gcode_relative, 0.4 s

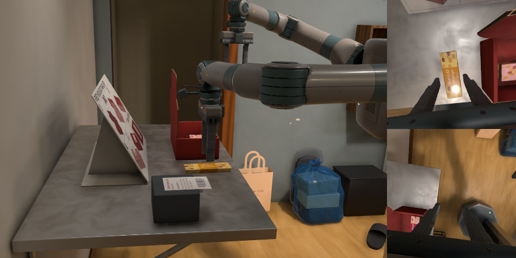R 554 -363 259, 0 0 -100, -98 -21 0, 62. L 642 115 57, 0 0 -100, 24 -97 0, 62. Base. Camera 610 1288 468, 7 -96 -27, -100 -7 2

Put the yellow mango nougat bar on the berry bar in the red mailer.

T2 G91 G1 X-0.2 Y0.1 Z-29.2
